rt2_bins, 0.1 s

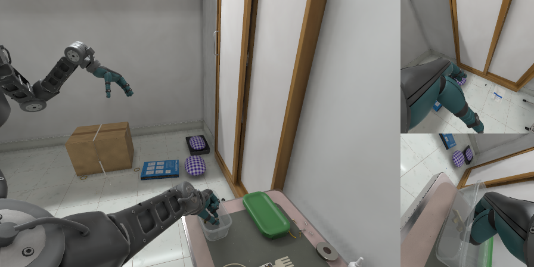R 511 -378 20, 43 -38 -82, 55 83 -9, 5, tips 15 32 124, 15 61 126, 7 43 73, -10 40 67. L 429 209 308, 6 -53 -85, -91 -37 17, 96, tips 15 12 123, 21 -106 124, 4 -106 125, -13 -107 122. Base. Camera 222 -721 572, 50 73 -47, 82 -57 -2

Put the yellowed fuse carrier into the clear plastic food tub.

0 128 128 135 128 128 128 242 128 128 128 128 128 128 128 128 128 128 128 128 128 128 128 128 128 128 0 128 128 128 128 128 128 128 128 128 128 128 128 128 128 128
